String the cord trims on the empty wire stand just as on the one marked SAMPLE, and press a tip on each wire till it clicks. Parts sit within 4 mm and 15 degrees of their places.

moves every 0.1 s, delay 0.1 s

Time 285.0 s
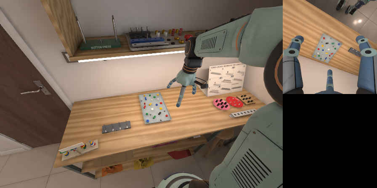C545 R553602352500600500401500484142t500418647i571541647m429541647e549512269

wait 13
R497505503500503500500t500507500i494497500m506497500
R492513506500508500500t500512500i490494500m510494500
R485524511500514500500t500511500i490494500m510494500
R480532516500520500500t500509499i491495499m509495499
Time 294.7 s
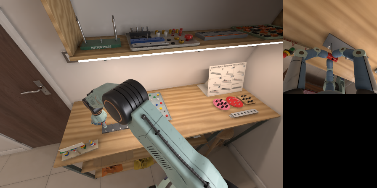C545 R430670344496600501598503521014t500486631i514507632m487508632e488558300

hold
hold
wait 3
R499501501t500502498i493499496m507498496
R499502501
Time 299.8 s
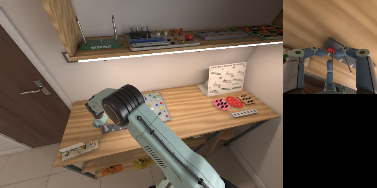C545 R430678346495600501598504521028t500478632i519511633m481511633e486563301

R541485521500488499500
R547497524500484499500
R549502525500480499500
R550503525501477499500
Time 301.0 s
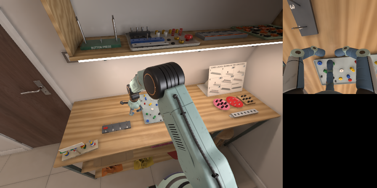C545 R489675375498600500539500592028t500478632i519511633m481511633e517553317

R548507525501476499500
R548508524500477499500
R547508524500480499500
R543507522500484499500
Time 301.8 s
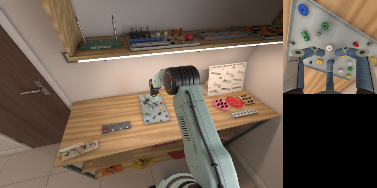C545 R524680392500600500487500599028t500478632i519511633m481511633e535561327

hold
hold
hold
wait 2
R500504499
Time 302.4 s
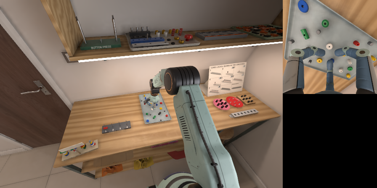C545 R525680393500600500486500599028t500478632i519511633m481511633e536561328

R500509499
R500515499
R500518500
R500518500
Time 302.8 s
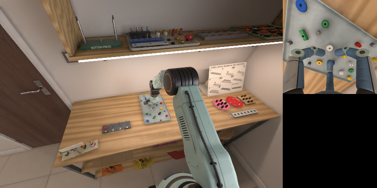C545 R525684392500600500486500599028t500478632i519511633m481511633e535563329

R500516500
R500514499
R500510500
R500506500
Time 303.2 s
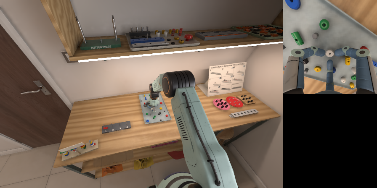C545 R525691392500600500486500599028t500478632i519511633m481511633e535568331

hold
hold
hold
Rt500505500i496497500m504497500
hold
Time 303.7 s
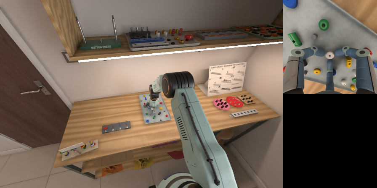C545 R525693392500600500486500599028t500478632i519511633m481511633e535569331

Rt500505500i496497500m504497500
Rt500504500i495498500m504498500
Rt500499499i499500499m501500499
Rt500501498i496498497m504498497
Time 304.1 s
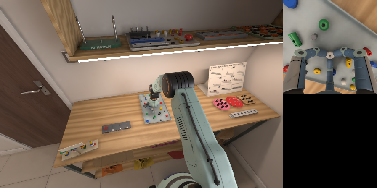C545 R525692392500600500486500599019t500483633i515509633m484509633e535569331

Ri496497496m505497496
Rt500502499i496498498m504498498
Ri496498498
Rt500503498i495498497m505497497
Rt500504498i494497497
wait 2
R500493500
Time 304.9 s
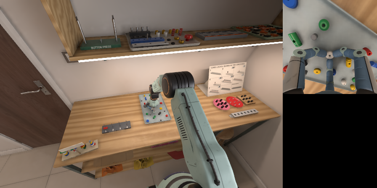C545 R525692392500600500486500599018t500483632i515508632m485508632e535569331

R498485499
R489477494500499500500
R476472488500497500500
R463476481500493500500
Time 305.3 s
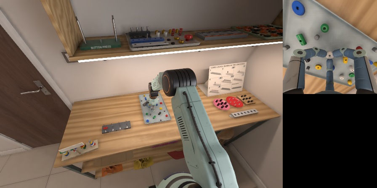C545 R523687391500600500485500599018t500483632i514508632m485508632e534564329

R456484477500489500500
R452488476499485500500
R452488476499483500500
R452487476500481500500
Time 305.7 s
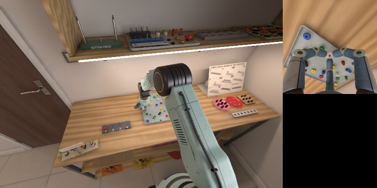C545 R502678381500600500467500594018t500483632i514508632m485508632e525556322

R452488476500480500500
R451488475499479500500
R452490476499479500500
R451493475500479501500
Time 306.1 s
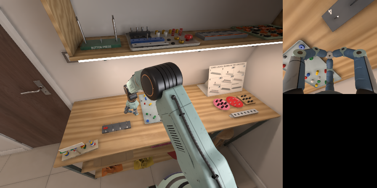C545 R481672370501600500440500580018t500483632i514508632m485508632e514552315

R451495475500479501500
R451497475500479500500
R450499475499480500500
R450500475499481501500
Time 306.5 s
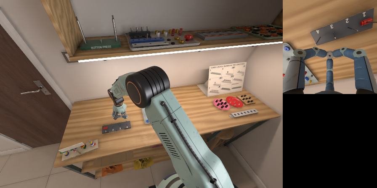C545 R460671360501600501418500557018t500483632i514508632m485508632e503552309

R451500475500483501500
R453500476500486500500
R457500478500489500500
R468500484500492501500
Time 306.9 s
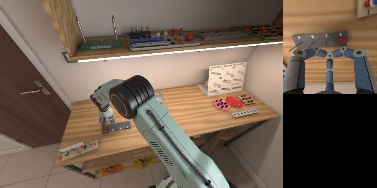C545 R439670350501600500407501537018t500483632i514508632m485508632e492556303

R481499491500495501500
R491500496
hold
R500500500
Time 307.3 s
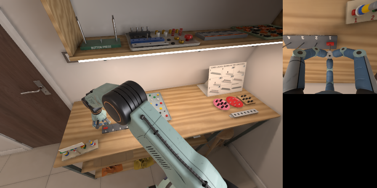C545 R431671346500600500405500531018t500483632i514508632m485508632e487559300

hold
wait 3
R500501500
R500503500
R500504500
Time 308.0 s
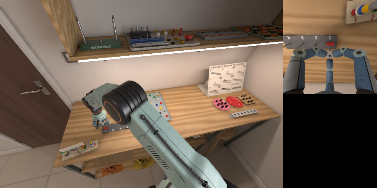C545 R431671346500600500405500531018t500483632i514508632m485508632e487559300

R499505500
R499505500
R500505500i495496496
R500505500
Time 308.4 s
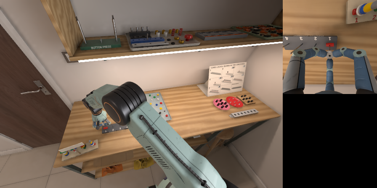C545 R431673346500600500405500531018t500483632i514508632m485508632e487561301

R500505500
R500504500
hold
hold
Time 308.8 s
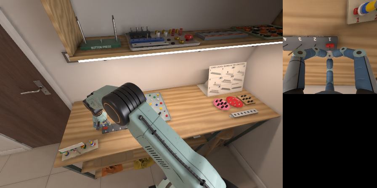C545 R431675346500600500405500531018t500483632i515508632m485508632e486562301

hold
R500505500
R500511500
R500518500
R500522500
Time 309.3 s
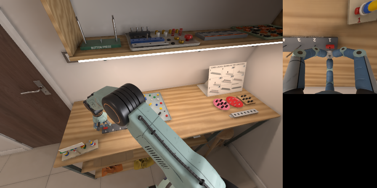C545 R431677346500600500405500531018t500483632i515508632m485508632e486563301

R500520500
R500514500
hold
R500502500
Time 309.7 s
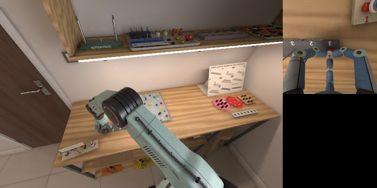C545 R431685346500600500405500531018t500483632i515508632m485508632e484568303

hold
hold
Rt500502498i498498498m502498499
Rt500501500i499500500m501500500
Rt500498500i502501500m498501500
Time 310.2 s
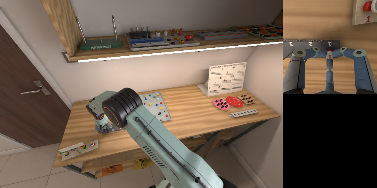C545 R431685346500600500405500531018t500482632i515508632m485508632e484569303

Rt500495500i504502500m496502500
Rt500496500i504502500
Ri503502500m497502500
hold
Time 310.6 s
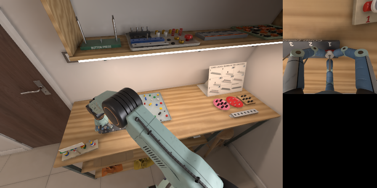C545 R431685346500600500405500531025t500479632i517510632m482510632e484569303

hold
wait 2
R500493500t500501500i499500500m501499500
R500484500
R500469500
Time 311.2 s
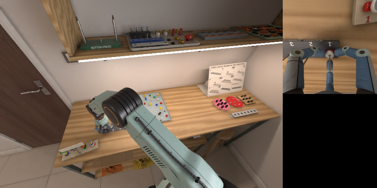C545 R431684346500600500405500531028t500478632i519511632m481511632e484568303

R501457500
R502450501
R505451503
R520467511
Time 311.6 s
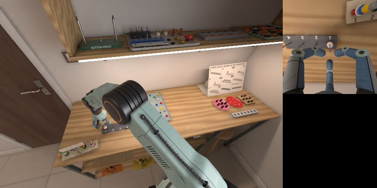C545 R431667346500600501405499531026t500479632i518511632m482510632e488557300

R536486521
R545501527
R547508527
R547511527
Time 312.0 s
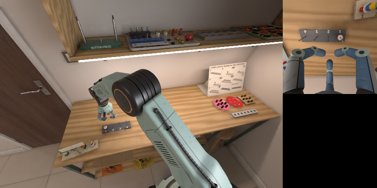C545 R442659352500600500405500531026t500479632i518511632m482510632e497550302

R547511527
R548511527
R548511527
R547511526
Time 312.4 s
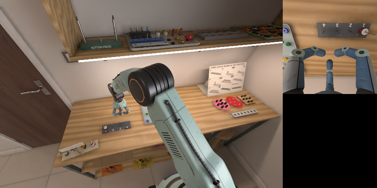C545 R466664365500600500405500531026t500479632i518511632m482510632e507549309

R547511527
R548512527
R547511527
R548511528
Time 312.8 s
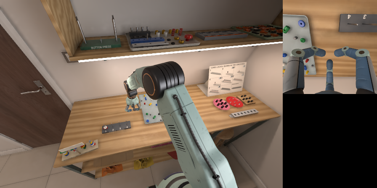C545 R483668375500600500405500531026t500479632i518511632m482510632e516551316

R547511527
R547511527
R547511527
R548511527
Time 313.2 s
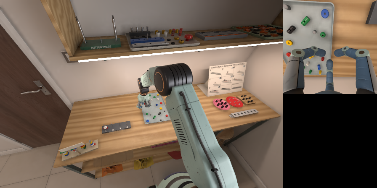C545 R507674388500600500405500531026t500479632i518511632m482510632e526556323

R547511526
R545511525
R540509523
R529507518
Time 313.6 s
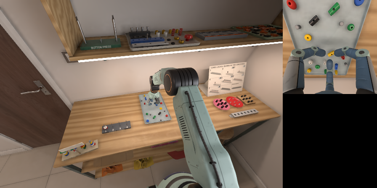C545 R527678399500600499405500531026t500479632i518511632m482510632e537565330

R518504511
R509502505
hold
hold
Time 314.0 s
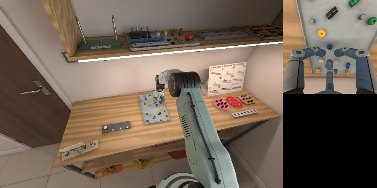C545 R536680404500600500405500531026t500479632i518511632m482510632e542570332

hold
hold
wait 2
R500507500
R500515499
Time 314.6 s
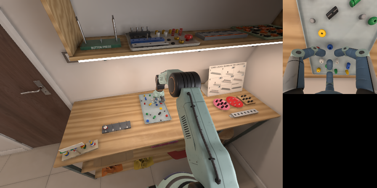C545 R536680404500600500405500531026t500479632i518511632m482510632e542569332

R499521499
R499521500
R500519500
R500515500
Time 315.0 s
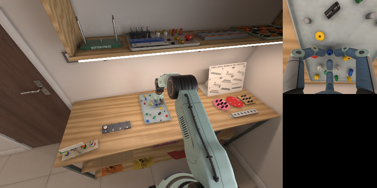C545 R536689404500600500405500531026t500479632i518511632m482510632e542574334

R500509500
hold
hold
Rt500504500i496498500m504498500
hold
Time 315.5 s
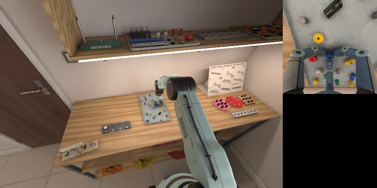C545 R536692404500600500405500531026t500479632i518511632m482510632e542577335

Rt500504500i496497500m504498500
Rt500503500i496497500m504498500
Rt500501500i500500501m502499500
Rt500500499i498499498m502499498
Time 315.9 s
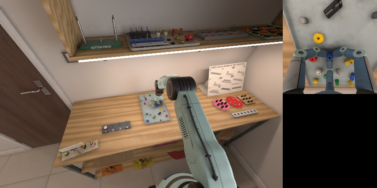C545 R536692404500600500405500531017t500484632i514508633m486508633e542577335

Rt500502498i495497496m505498496
Rt500504497i493496494m507497495
Ri494497496m506497497
Rm505497497
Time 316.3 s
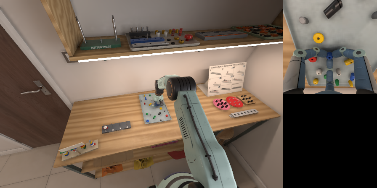C545 R536692404500600500405500531015t500484631i513507631m487507631e542577335

hold
hold
R500494500
R499486499
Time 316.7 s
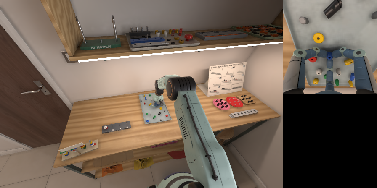C545 R536692404500600500405500531015t500484631i513508631m487507631e542577335

R491478495
R480474489
R468478482
R459486476
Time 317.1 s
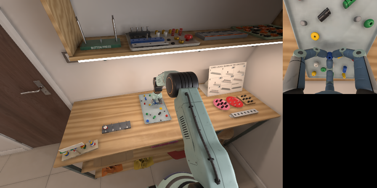C545 R530682401500600500405500531015t500484631i513508631m487507631e539570332

R456491474
R454491474
R454491474
R455491474
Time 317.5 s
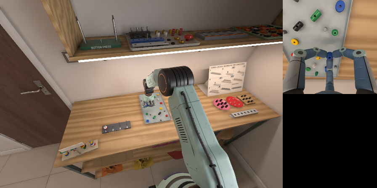C545 R511678390500600501405500531015t500484631i513508631m487507631e529560326

R456491475
R455491474
R456491475
R455491475
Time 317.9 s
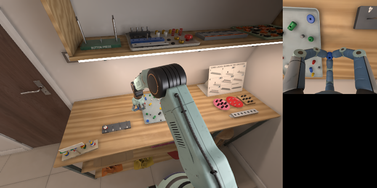C545 R491674379500600501405500531015t500484631i513508631m487507631e519555320

R455492475
R455493474
R455495474
R455497474
